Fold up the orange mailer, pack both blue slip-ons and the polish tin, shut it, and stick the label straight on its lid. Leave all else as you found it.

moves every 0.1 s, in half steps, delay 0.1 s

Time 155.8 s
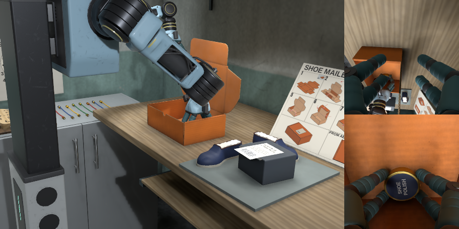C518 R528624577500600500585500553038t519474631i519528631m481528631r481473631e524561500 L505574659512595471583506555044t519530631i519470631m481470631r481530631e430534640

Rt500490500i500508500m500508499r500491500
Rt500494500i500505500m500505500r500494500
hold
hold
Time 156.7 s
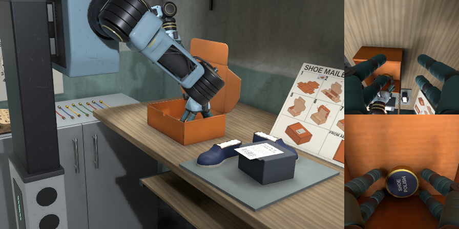C518 R528623577500600500585500553055t519464631i519535631m481536631r481464631e525561500 L505574659512595471583506555044t519530631i519470631m481470631r481530631e430534640

R501396498
R504382493500498500500
R528396465507494498500
R556420432516488495500
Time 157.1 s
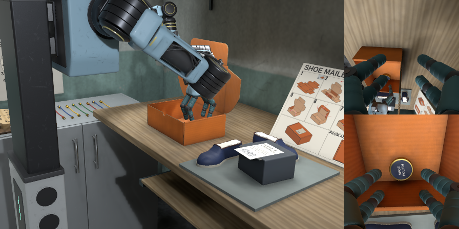C518 R528606576500600501585499553055t519464631i519535631m481536631r481464631e528556499 L505574659512595471583506555044t519530631i519470631m481470631r481530631e430534640

R580448404521486492500
R593466392524486491500
R600476390520490490500
R604482396518492489500e513468373
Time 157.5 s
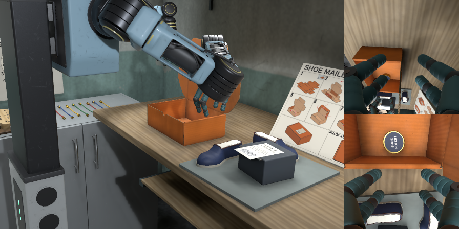C518 R541597563504599513581489558055t519464631i519535631m481536631r481464631e534554483 L505574659512595471583506555044t519530631i519470631m481470631r481530631e430534640

R610484404515498492500
R618486413515500494500
R623488421513504498500
R628492427513506498500
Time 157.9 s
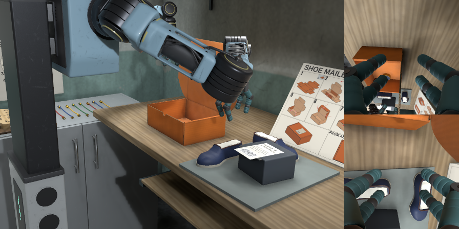C518 R558595549508597522579481558055t519464631i519535631m481536631r481464631e535549464 L505574659512595471583506555044t519530631i519470631m481470631r481530631e430534640

R630500432513508500500
R625512440513508500500
R592534465511506499500
R554554490
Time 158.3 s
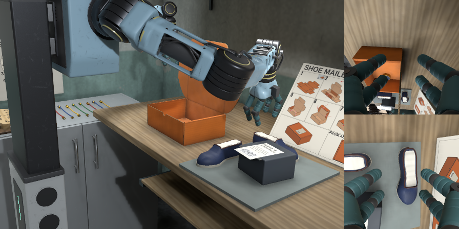C518 R579595538508596528581477554055t519464631i519535631m481536631r481464631e535545457 L505574659512595471583506555044t519530631i519470631m481470631r481530631e430534640

R522548505
hold
hold
hold
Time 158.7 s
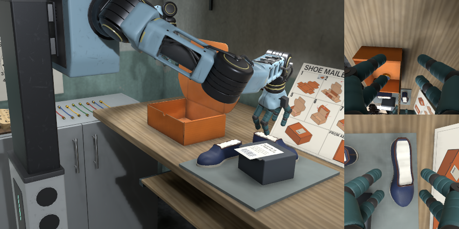C518 R584602539508595530582476553055t519464631i519535631m481536631r481464631e534547459 L505574659512595471583506555044t519530631i519470631m481470631r481530631e430534640

hold
hold
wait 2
R496500501
hold
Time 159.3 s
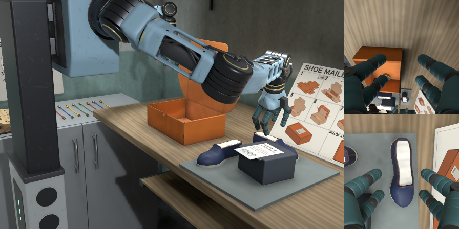C518 R584602539509595530582476552055t519464631i519535631m481536631r481464631e534548459 L505574659512595471583506555044t519530631i519470631m481470631r481530631e430534640

hold
hold
R503518505t500495500i500506500m500505500r500495500
R505536510
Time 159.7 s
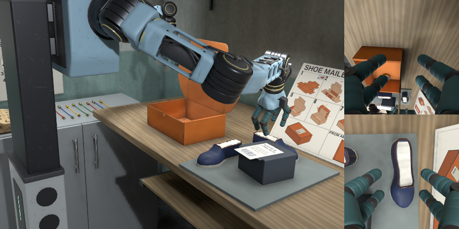C518 R583602539509595530582476552056t519464631i519535631m481536631r481464631e534548459 L505574659512595471583506555044t519530631i519470631m481470631r481530631e430534640

R507554517
R506560519
R504562518
R503558518
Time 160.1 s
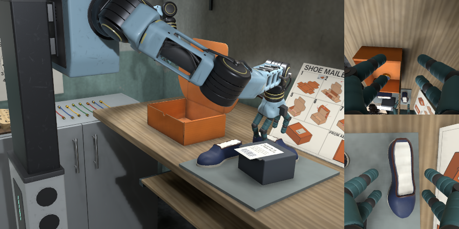C518 R585609541508595530582476553065t519459631i519541631m481540631r481460631e534550463 L505574659512595471583506555044t519530631i519470631m481470631r481530631e430534640

R501548515
R501536511
R500522506
hold
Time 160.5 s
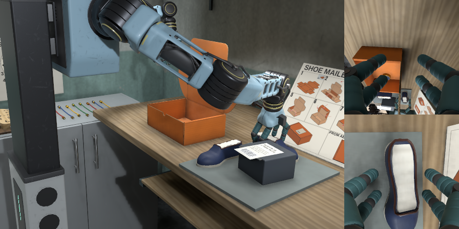C518 R585618544508595530582476552066t519459631i519541631m481541631r481460631e533553468 L505574659512595471583506555044t519530631i519470631m481470631r481530631e430534640

R498504499
hold
hold
hold
Rt499513500i500487500m500488500r500512500
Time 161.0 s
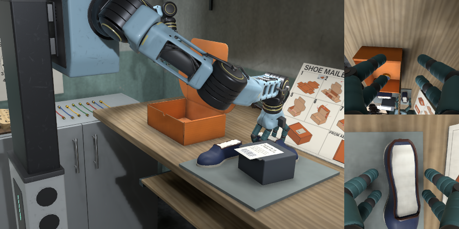C518 R585619544509595530582476552066t519459631i519541631m481541631r481460631e533554468 L505574659512595471583506555044t519530631i519470631m481470631r481530631e430534640

hold
Rt500512500i500488500m500488500r500512500
Rt500511500i500488500m500488500r500512500
Rt500502500i500497500m500496500r500503500
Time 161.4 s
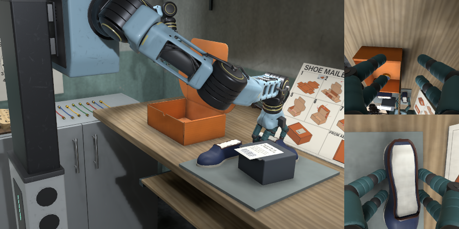C518 R585619544509595530582476552041t518472631i519529631m481530631r481471631e533554468 L505574659512595471583506555044t519530631i519470631m481470631r481530631e430534640

Rt500506499i500491498m500488498r500509498
Rt500511496i500482494m500479493r500517494
Rt500514496i500479493m500476492r500521493
R499494497
R497488497i500481494m500478493
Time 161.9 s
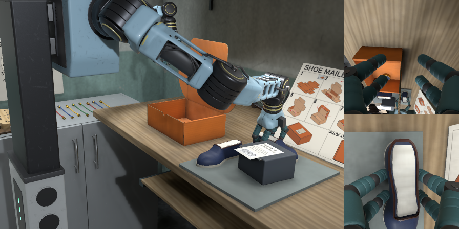C518 R585619544509595530582476552035t518474630i519525630m481528631r481474630e533554468 L505574659512595471583506555044t519530631i519470631m481470631r481530631e430534640

R497474495
R496458492e508482488
R475442498501498496500e508478471
R435430510504490487500
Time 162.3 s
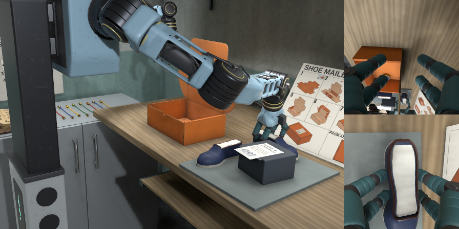C518 R585617544509595530582476552035t518474630i519525630m481528631r481474630e533553467 L505574659512595471583506555044t519530631i519470631m481470631r481530631e430534640

R395430524506484481500
R368434536509480480500 L497498497
R358442546508482482500
R355450557509486486500
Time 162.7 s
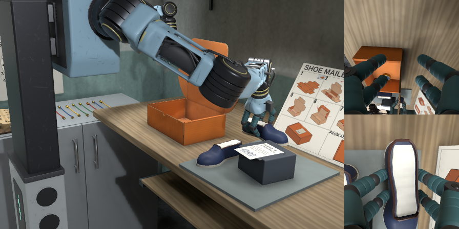C518 R573606547515593534576467557035t518474630i519525630m481528631r481474630e533550459 L505574659512595471583506555044t519530631i519470631m481470631r481530631e430534640

R361454570509490491500
R367458582508494494500
R376458594507498498500
R383460604505502504500
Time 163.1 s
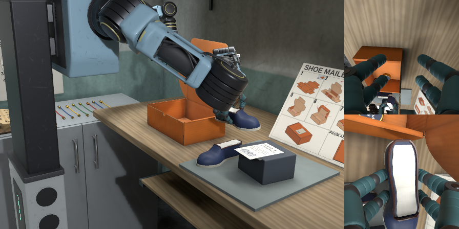C518 R552599557519590539569460560035t518474630i519525630m481528631r481474630e532553460 L505574659512595471583506555044t519530631i519470631m481470631r481530631e431534640

R389462611503506505500
R394464616500508506500
R397466620500508506500e483512646
R401468621499510508500
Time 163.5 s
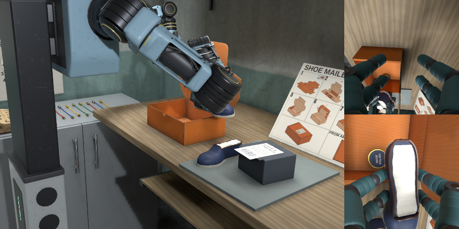C518 R534593574518590540572460557035t518474630i519525630m481528631r481474630e531558478 L505574659512595471583506555044t519530631i519470631m481470631r481530631e430534640

R402474623497514508500
R407484627497518508500
R427508613498516506500
R465540581
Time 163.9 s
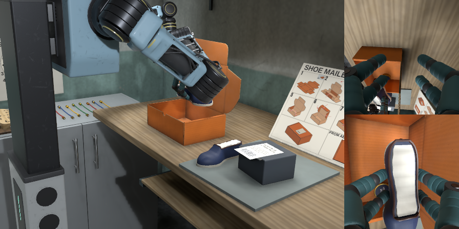C518 R519589595517591537577465553035t518474630i519525630m481528631r481474630e525559502 L505574659512595471583506555044t519530631i519470631m481470631r481530631e430534640

R496552543
R510540516
R508522501503500499500
hold
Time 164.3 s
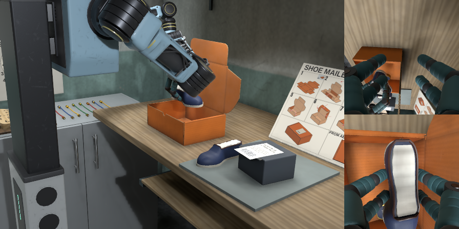C518 R515595606517592535580466549035t518474630i519525630m481528631r481474630e520559512 L505574659512595471583506555044t519530631i519470631m481470631r481530631e430534640

R501502496
hold
hold
hold
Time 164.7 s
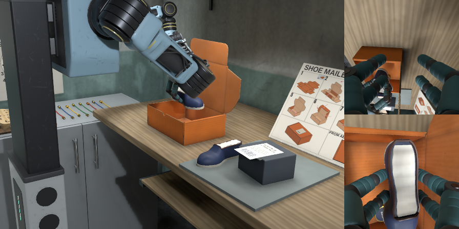C518 R515596606518592536580465549035t518474630i519525630m481528631r481474630e519559512 L505574659512595471583506555044t519530631i519470631m481470631r481530631e430534640

R502498494
R502498494
hold
hold
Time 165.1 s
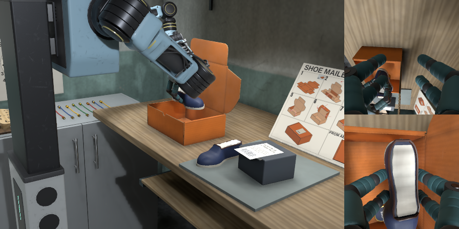C518 R516597605518592536580465549035t518474630i519525630m481528631r481474630e520559511 L505574659512595471583506555044t519530631i519470631m481470631r481530631e430534640

hold
R511530504
R524560510
R528584511e488508504
R522586509
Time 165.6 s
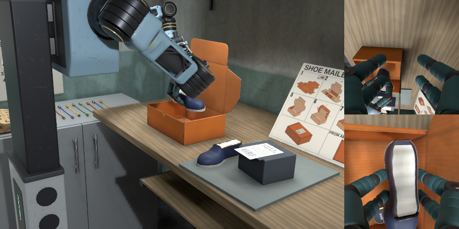C518 R517600606518592535580465549035t518474630i519525630m481528631r481474630e519560511 L505574659512595471583506555044t519530631i519470631m481470631r481530631e430534640

R511580504
R504570499
R501556496
R499542496
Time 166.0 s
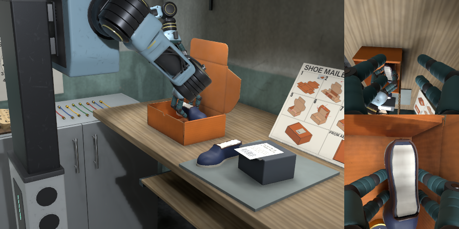C518 R520613608518592535580466549035t518474630i519525630m481528631r481474630e516562512 L505574659512595471583506555044t519530631i519470631m481470631r481530631e430534640

R499530496
R499518497
hold
hold
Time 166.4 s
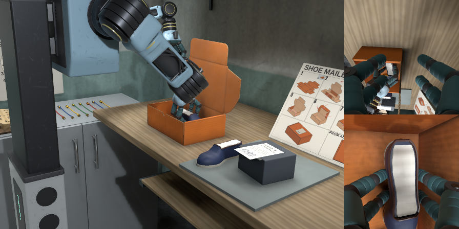C518 R520619608518592535580465549035t518474630i519525630m481528631r481474630e515563512 L505574659512595471583506555044t519530631i519470631m481470631r481530631e430534640

R499500496
hold
hold
Rt500507498i500491497m500488497r500510497
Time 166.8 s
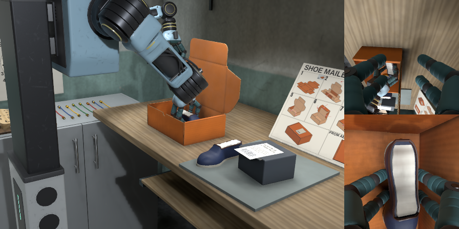C518 R520620608518592536580465549035t518474630i519525630m481528631r481474630e515563512 L505574659512595471583506555044t519530631i519470631m481470631r481530631e430534640

Rt500499500i500499500m500499500r500499500
Rt500498500i500502500m500502500r500498500
Rt500496500i500504500m500504500r500496500
Rt500494500i500507500m500506500r500494500
R499498497i500507500r500494500
Rm500503500
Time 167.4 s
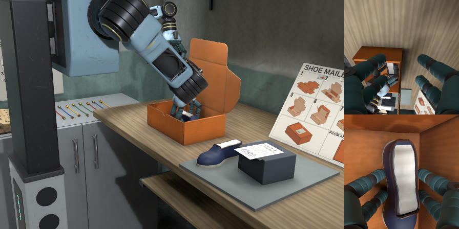C518 R520620608518592536580465549044t518469630i519529631m481532631r481470631e515563512 L505574659512595471583506555044t519530631i519470631m481470631r481530631e430534640

Rm500501500
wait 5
R499498497
hold
hold
R499486497
R499468497
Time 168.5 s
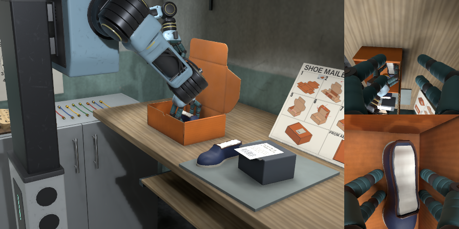C518 R520620608518592536580465549052t518466631i519534631m481534631r481466631e515563512 L505574659512595471583506555044t519530631i519470631m481470631r481530631e430534640

R499442497
R497420495
R485396489e525476502
R477384475497496501500e530472497
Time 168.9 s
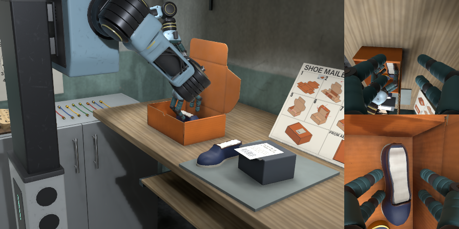C518 R520613608518592536580465549052t518466631i519534631m481534631r481466631e516562511 L505574659512595471583506555044t519530631i519470631m481470631r481530631e430534640

R493398445483472501500
R523424413466442499500
R553452385455420502500
R571470368450410504500
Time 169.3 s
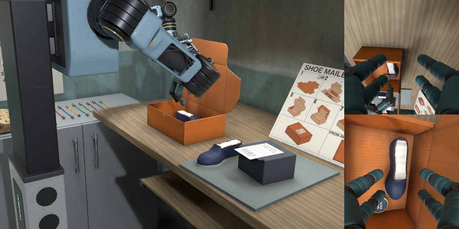C518 R519596599513595530570470565052t518466631i519534631m481534631r481466631e523557509 L505574659512595471583506555044t519530631i519470631m481470631r481530631e430534640

R580482362451410507500
R583488359453410510500
R585490360454412510500
R585492358456412513500
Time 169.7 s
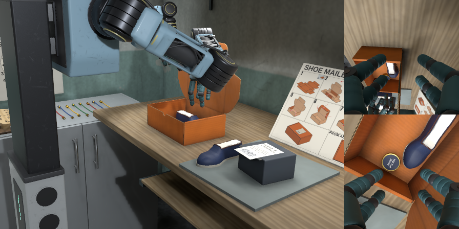C518 R531594578501600508530492595052t518466631i519534631m481534631r481466631e532551499 L505574659512595471583506555044t519530631i519470631m481470631r481530631e430534640

R583496357457412515500e538450443
R583500357459410516500e536444442
R581510358461408521500e534436448
R574522366463410522500e524448453
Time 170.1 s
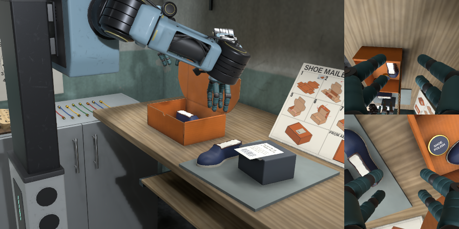C518 R545593555496599485482514597052t518466631i519534631m481534631r481466631e538544488 L505574659512595471583506555044t519530631i519470631m481470631r481530631e430534640

R550542394473434518500e512474464
R526556429484462511500
R507548460
R500530481
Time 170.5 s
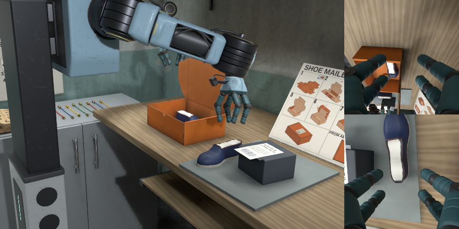C518 R552600539495595470449523583052t518466631i519534631m481534631r481466631e541538481 L505574659512595471583506555044t519530631i519470631m481470631r481530631e430534640

R499512491498498499500
hold
hold
hold
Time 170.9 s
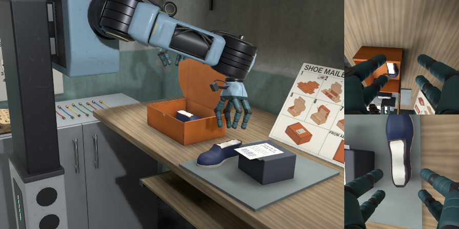C518 R553602538495595469447524581052t518466631i519534631m481534631r481466631e541540480 L505574659512595471583506555044t519530631i519470631m481470631r481530631e430534640

R500516487500502500500t500492501i500508501m500508500r500492501
R500536475
R498554468500504500500
R497562470i500503500r500497500
R496562473
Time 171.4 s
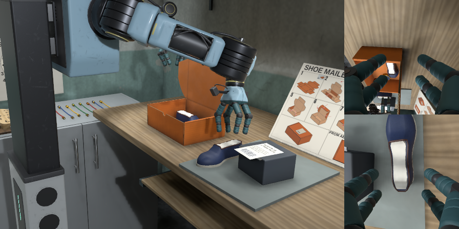C518 R553606535495595468448525582066t518459631i519541632m481541631r481459632e540541478 L505574659512595471583506555044t519530631i519470631m481470631r481530631e430534640

R495558477
R496548482
R496538486
R497524491
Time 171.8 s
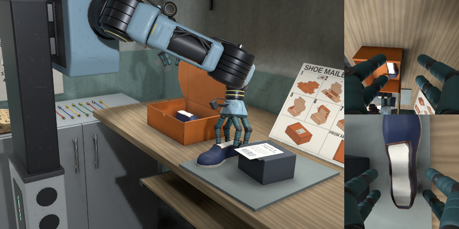C518 R552615532494595468449525582068t518458632i519542631m481542631r481458631e539544477 L505574659512595471583506555044t519530631i519470631m481470631r481530631e430534640

R498512493
hold
hold
hold
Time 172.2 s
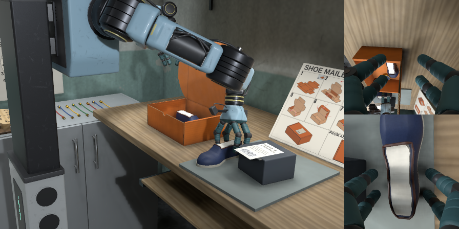C518 R552619531495595468449525582068t518458632i519542631m481542631r481458631e538546476 L505574659512595471583506555044t519530631i519470631m481470631r481530631e430534640

Rt500505500i500495500m500494500r500505500
Rt500511500i500489500m500488500r500511500
Rt500511500i500489500m500488500r500511500
Rt500512500i500488500m500488500r500512500
Rt500511500i500488500m500502500r500512500
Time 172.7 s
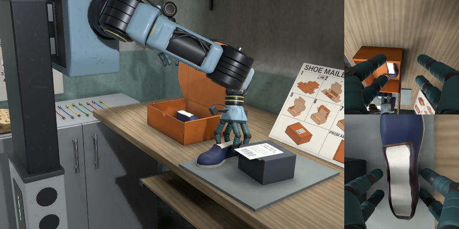C518 R552619531495595469449524582051t518467632i519534632m481534631r481466632e538546476 L505574659512595471583506555044t519530631i519470631m481470631r481530631e430534640

Rt500503499i500495499m500496499r500505499
Rt500505498i500491497m500488497r500509497
Rt500510496i500483494m500478494r500516494
R498498499t500513496i500480493m500477494r500520493
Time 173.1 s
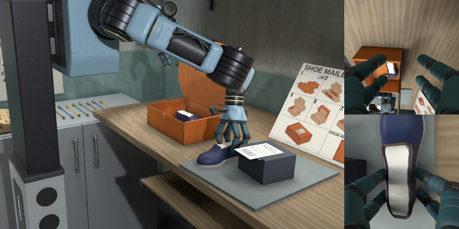C518 R552619531495595469449524582036t518474631i519526631m481530631r481474631e538546476 L505574659512595471583506555044t519530631i519470631m481470631r481530631e430534640

R498492499i500482494m500479494
R497482501
R499466504
R497450509502504501500r500518494
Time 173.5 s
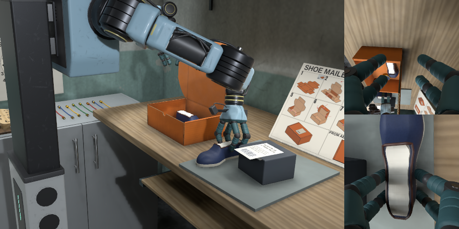C518 R552618531495595469449524582033t518476630i519524630m481528631r481475630e538545476 L505574659512595471583506555044t519530631i519470631m481470631r481530631e430534640

R480430535503528505500
R459416560505556510500e508484534
R436412584504576512500
R425414597502584513500
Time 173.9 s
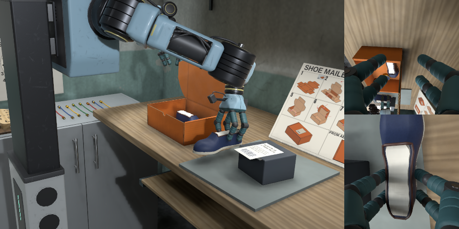C518 R550609535490595471459522588033t518476630i519524630m481528631r481475630e539543477 L505574658512595471583506555044t519530631i519470631m481470631r481530631e430534640

R417424605498586512500
R413434610497588509500
R410444611494590506500
R408452613490594505500
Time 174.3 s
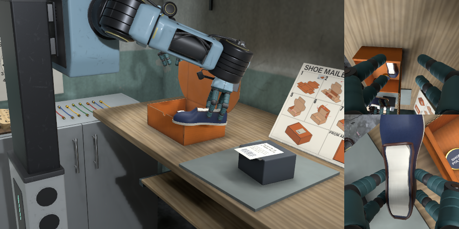C518 R537597552473594480501521598033t518476630i519524630m481528631r481475630e539543487 L505574659512595471583506555044t519530631i519470631m481470631r481530631e430534640

R408458613486596504500e477504581
R408466613484598503500e474502580
R414478606482600503500e471504575
R422494594480596502500e468508563
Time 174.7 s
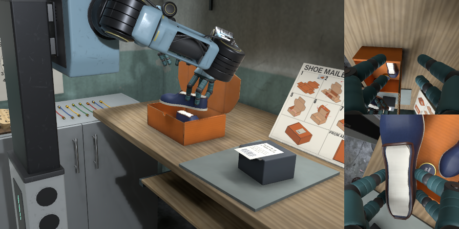C518 R525591568464593489543527586033t518476630i519524630m481528631r481475630e536544499 L505574659512595471583506555044t519530631i519470631m481470631r481530631e430534640

R445524564487572502500
R467550535493542502500
R488550511
R496534501
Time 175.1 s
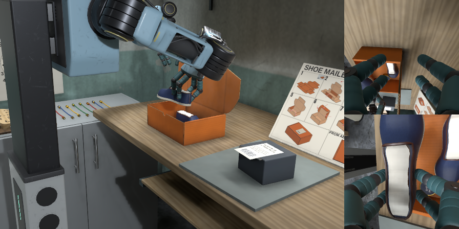C518 R513592583460592498578535553033t518476630i519524630m481528631r481475630e531546507 L505574659512595471583506555044t519530631i519470631m481470631r481530631e430534640

hold
hold
hold
R499498497
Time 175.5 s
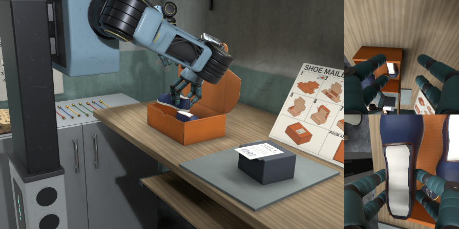C518 R513596583460592499579535551033t518476630i519524630m481528631r481475630e530548507 L505574659512595471583506555044t519530631i519470631m481470631r481530631e430534640

R499514497
R501546498
R499572497
R499586496
